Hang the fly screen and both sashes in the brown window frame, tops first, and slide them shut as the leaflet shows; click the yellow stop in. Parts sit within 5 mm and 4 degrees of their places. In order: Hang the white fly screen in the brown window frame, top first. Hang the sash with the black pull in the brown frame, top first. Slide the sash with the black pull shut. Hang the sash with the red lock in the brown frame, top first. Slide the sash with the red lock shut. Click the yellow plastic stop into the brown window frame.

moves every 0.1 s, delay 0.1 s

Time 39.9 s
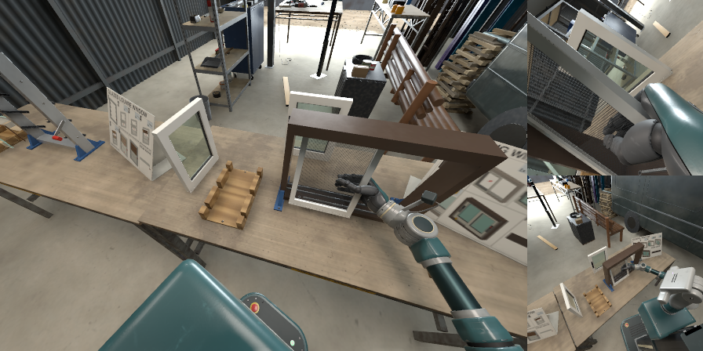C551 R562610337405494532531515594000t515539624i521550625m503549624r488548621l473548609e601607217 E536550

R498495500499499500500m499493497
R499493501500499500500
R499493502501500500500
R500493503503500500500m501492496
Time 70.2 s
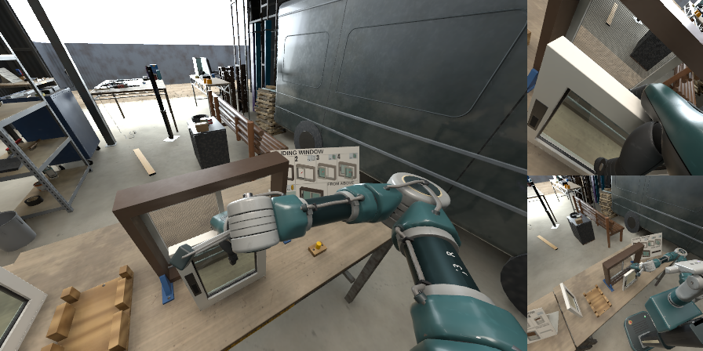C535 R477600315495600502445495584059t515509624i521584625m503584625r488585622l473586610e573562315 E492535

R499497498500502499500
R498492497499505497500
R498484498498507497500
R499477499497505498500
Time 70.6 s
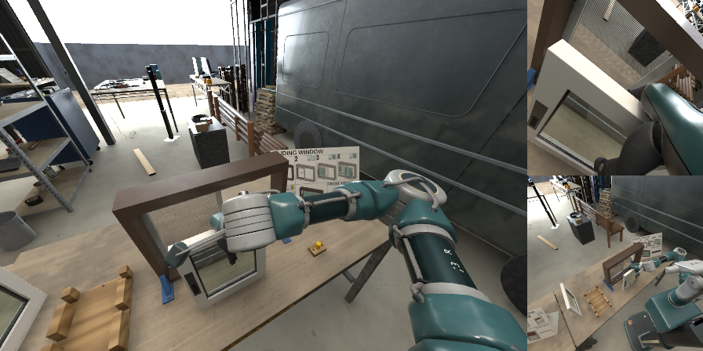C535 R476598315498600502449497586059t515509624i521584625m503584625r488585622l473587610e571561316 E492535

R503472501497503502500
R508471503496501506500
R514473507494501511500e535497485
R518475509492500515500e544506479
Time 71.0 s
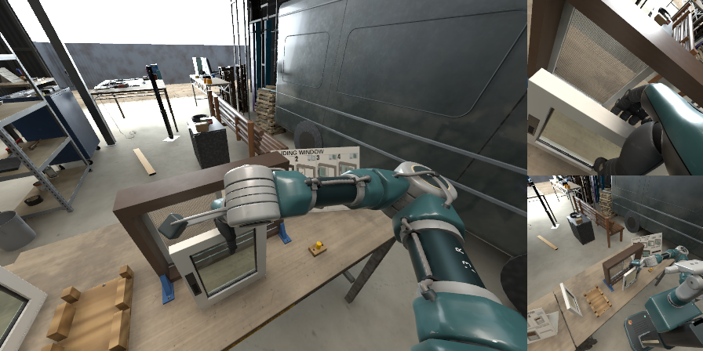C535 R479587315493600497452500588059t515509624i521584625m503584625r488585622l473587610e572556315 E492535

R520478510491500517500e547512475
R521483511491500517500e545517472
R522488512491500517500e545517468
R524492512490500517500
